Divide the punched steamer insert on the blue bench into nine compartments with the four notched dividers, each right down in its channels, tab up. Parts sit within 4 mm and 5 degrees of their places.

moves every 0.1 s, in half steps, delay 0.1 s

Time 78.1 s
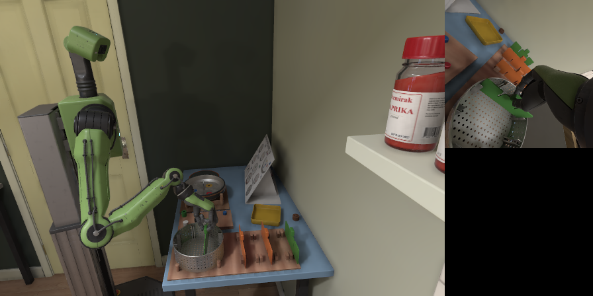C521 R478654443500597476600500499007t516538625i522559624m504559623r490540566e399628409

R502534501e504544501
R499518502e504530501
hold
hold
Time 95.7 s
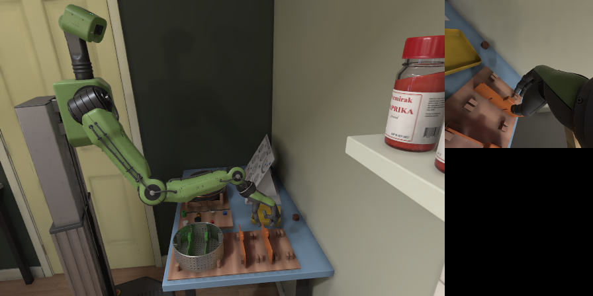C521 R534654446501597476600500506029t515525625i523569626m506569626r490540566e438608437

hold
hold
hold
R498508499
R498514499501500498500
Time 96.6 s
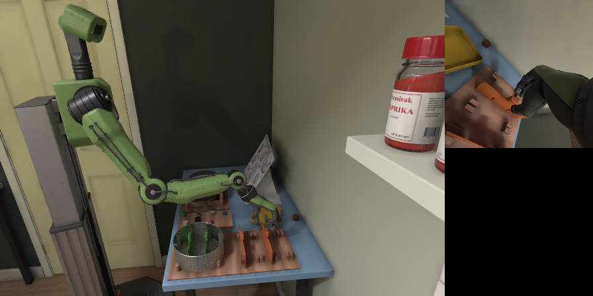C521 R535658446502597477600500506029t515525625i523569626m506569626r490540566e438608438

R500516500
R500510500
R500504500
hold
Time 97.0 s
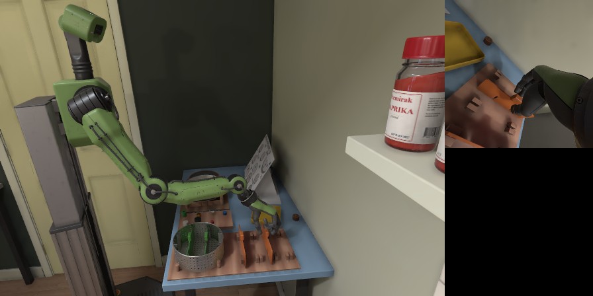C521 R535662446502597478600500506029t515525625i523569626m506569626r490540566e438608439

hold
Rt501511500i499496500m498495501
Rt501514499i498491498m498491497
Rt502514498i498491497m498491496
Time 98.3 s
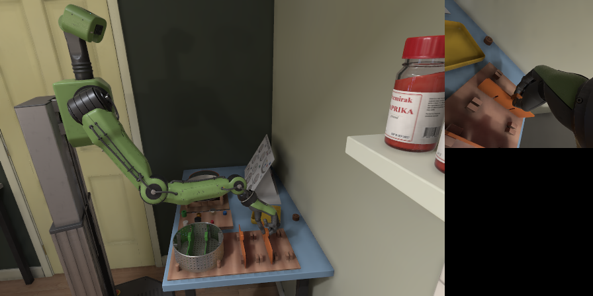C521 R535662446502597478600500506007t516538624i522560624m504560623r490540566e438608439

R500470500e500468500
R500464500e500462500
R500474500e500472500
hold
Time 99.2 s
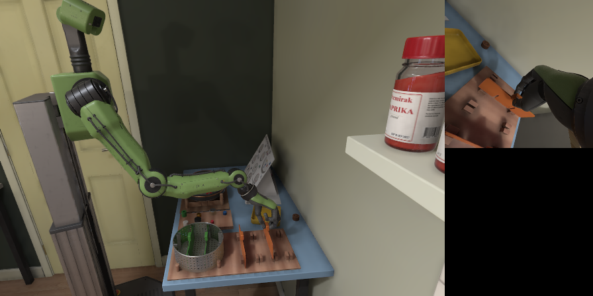C521 R535656446502597478600500506007t516538624i522560624m504560623r490540566e438602439

R499478502
R500456503497500500500
R500438503494498500500
R495422506491492495500
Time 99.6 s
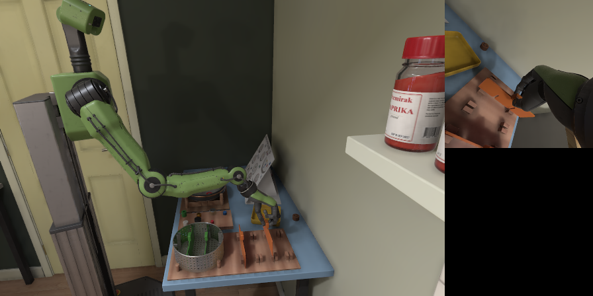C521 R535651446502597477600500506007t516538624i522560624m504560623r490540566e438602438

R483420507489486491500
R464436506487480484500
R448458502489478480500
R427484495491478477500
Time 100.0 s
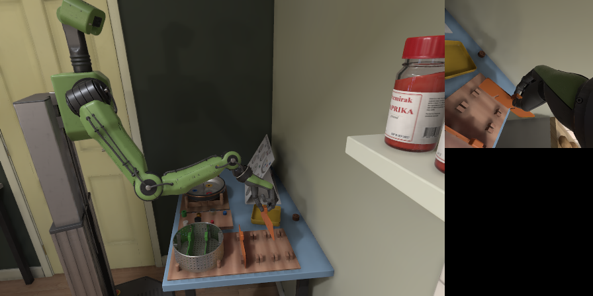C521 R532636447511595471599494516007t516538624i522560624m504560623r490540566e434604434

R417498489494478476500
R412506482498476475500
R413508478500474476500
R416508475501472480500
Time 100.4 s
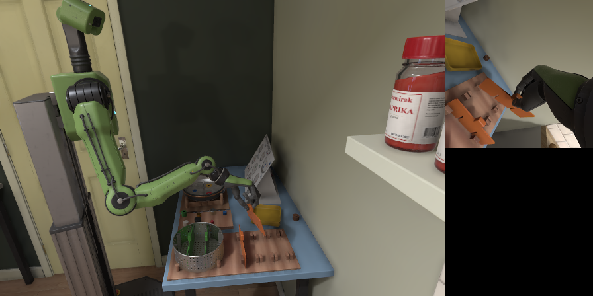C521 R517634445532590470592478532007t516538624i522560624m504560623r490540566e414607419

R420504473503468484500
R424502472502466491500
R431502472500462497500
R443500474497462503500
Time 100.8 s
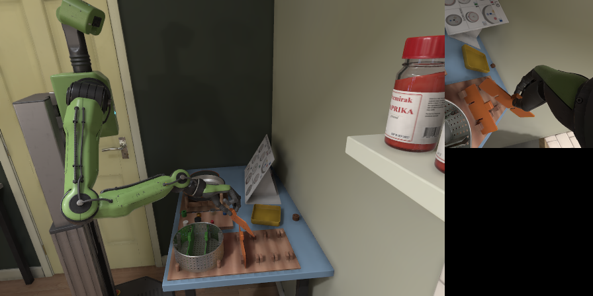C521 R501634439548585480580467550007t516538624i522560624m504560623r490540566e398594395

R452496479496462507500
R459494483495462512500
R466494487494464513500
R472494489491466516500
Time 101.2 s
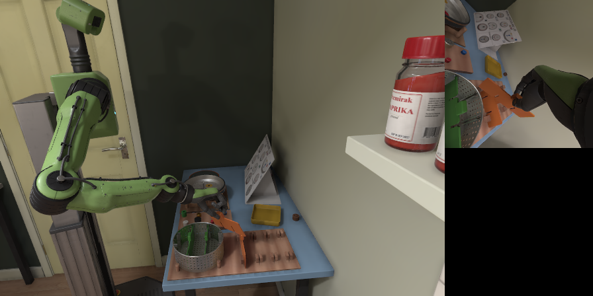C521 R491634436548587491564472571007t516538624i522560624m504560623r490540566e402570377

R477494493490466518500
R479496497490466518500
R480496501489468519500
R479498506489468519500
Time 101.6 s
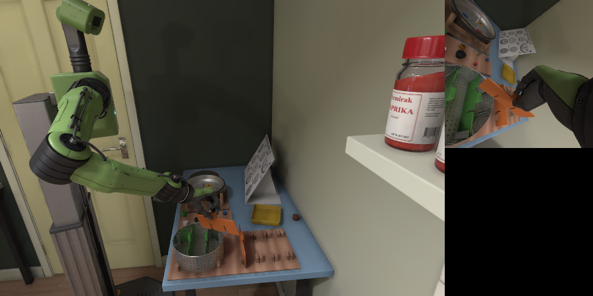C521 R485633434540592496547483586007t516538624i522560624m504560623r490540566e415548373

R478498510490466518500
R478500510490466518500
R477504509488466516500
R472510505490468515500
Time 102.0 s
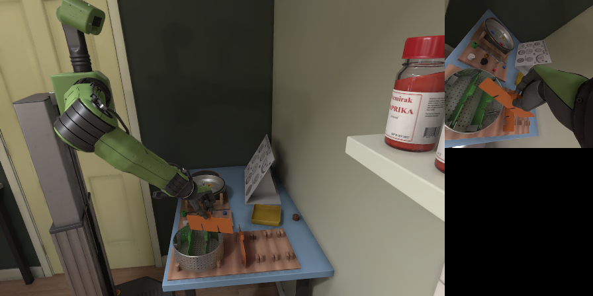C521 R480633436529596497527495596007t516538624i522560624m504560623r490540566e431533377

R466516500491472513500
R464518496494476510500
R465518491496482507500
R475516492497488503500
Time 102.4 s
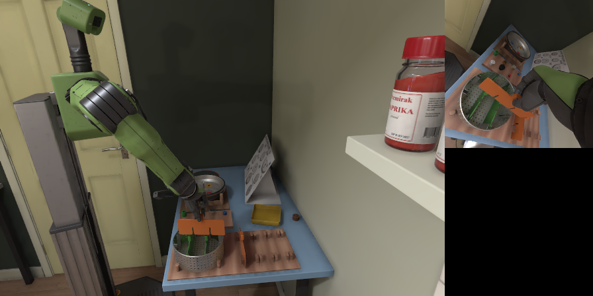C521 R473636436520598496507503600007t516538624i522560624m504560623r490540566e440527383

R485512493497492500500
R494506495
hold
hold
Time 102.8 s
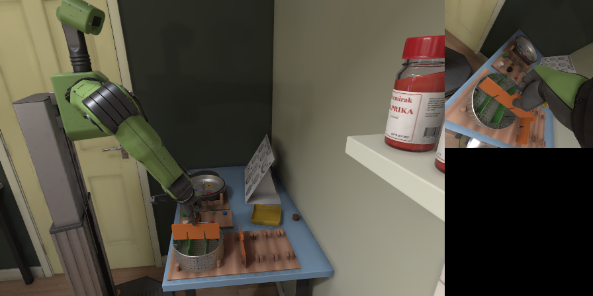C521 R470639434520598496500504600007t516538624i522560624m504560623r490540566e440528383

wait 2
R499504502
R499516502e500516500
R500532500e500532500
R502546501e500544500
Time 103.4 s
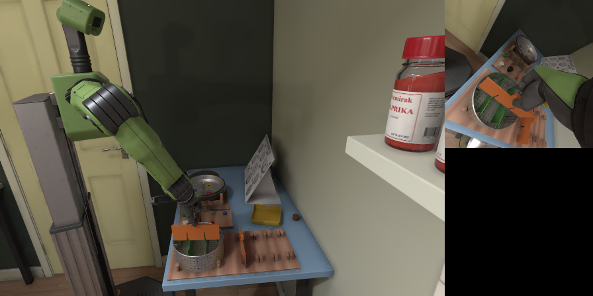C521 R469640434519598496500505600007t516538624i522560624m504560623r490540566e440529383

R502556501e498548499
R502558501e498550499
R502558501e498548499
R502554504e500546500
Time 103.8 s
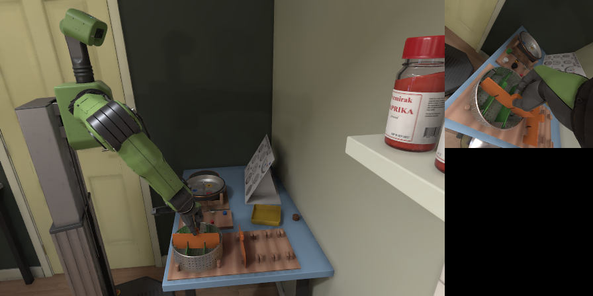C521 R469650434520598495500505600007t516538624i522560624m504560623r490540566e440539383

R503552505e500546500
R505546504e502544501
R505532504e502534501
hold
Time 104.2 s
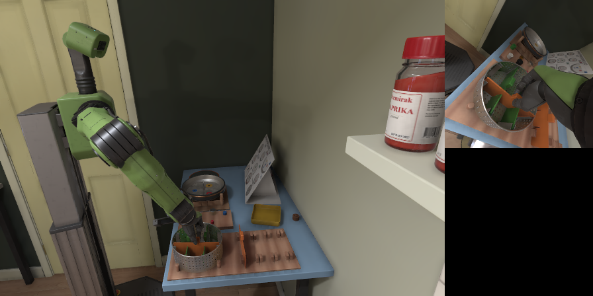C521 R469660434519598495500505600007t517538624i522560624m504560623r490540566e440548383

hold
hold
hold
Rt501516494i499493497m500493497
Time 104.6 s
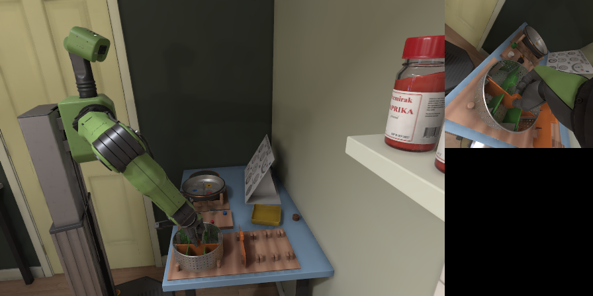C521 R470661434520598496500505600007t516538624i522560624m504560623r490540566e440550383

R500500500502500501500t500507498i500497499m500497499
Rt500499500i500501500m500501500
R500498500500500503500t500498500i500502500m500502500
R502498501502500504500t500497500i500503500m500503500
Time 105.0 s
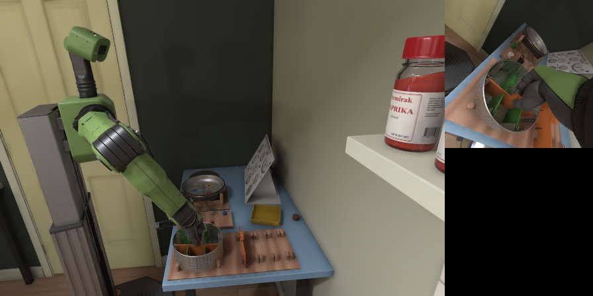C521 R470661434519598496500504600008t517537625i522561624m504560623r490540566e440550383

R502496501503500505500t500496500i500504500m500504500
R503494500503500508500t499489500i500508501m500508501
R504490498502498513500i501506502m501506502
R504486501506498518500i501503502m502503502
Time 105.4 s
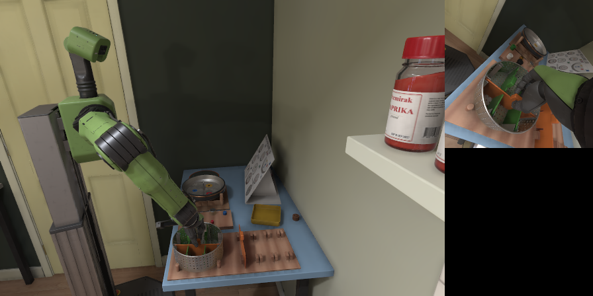C521 R470661434515599498500502600018t516532625i522566624m504565623r490540566e442549384

R506480502509500523500
R511474502510508522500i500499500
R517470504511516518500
R526478509507524501500
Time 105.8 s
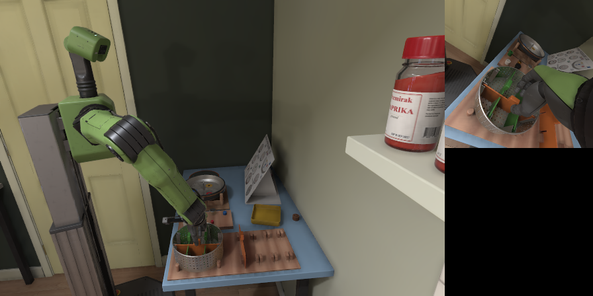C521 R471657435501600503501497600029t515525625i523569626m506568625r490540566e446547388

R531488513503528484500
R532496515498528475500m500501500
R531498511495526472500
R526498507492528472500
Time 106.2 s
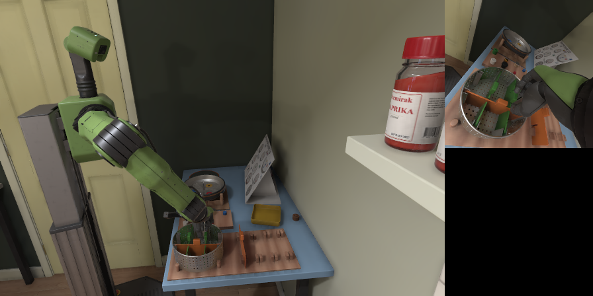C521 R477654437508600505519493598029t515525625i523569626m506568625r490540566e440548383

R521498503494528474500
R514498502495530475500
R510498501497532476500
R507496498500532479500
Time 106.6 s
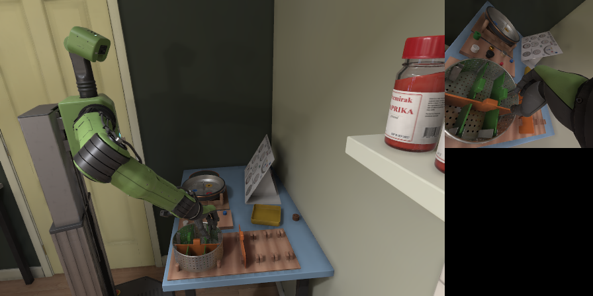C521 R482653438526596497537493593029t515525625i523569626m506569625r490540566e431555377

R508498497501534480500
R512498495500534482500
R514498496502534483500
R515498497503534484500
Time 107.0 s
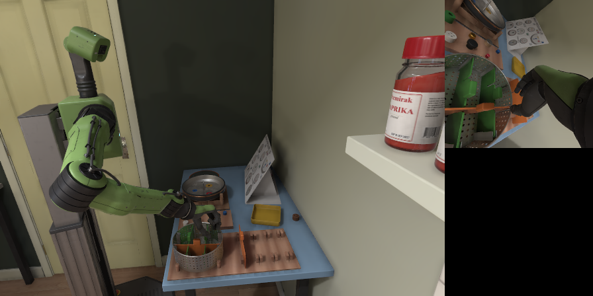C521 R485653437538592489556486581029t515525625i523569626m506569625r490540566e417570373

R517500502505536485500
R522500505503538487500
R528502508504538490500
R533502510502538494500
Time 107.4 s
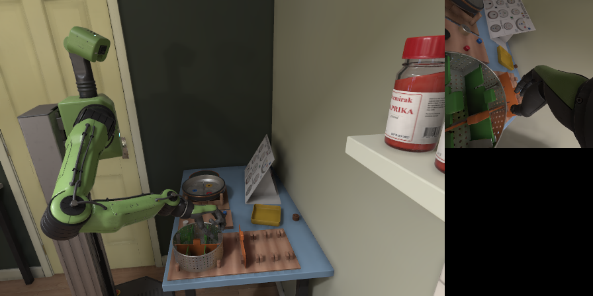C521 R489652436543588481573478564029t515525625i523569626m506569625r490540566e403592377

R541502514500538500500
R545502518500538506500
R551502520500536513500
R552498519500534518500
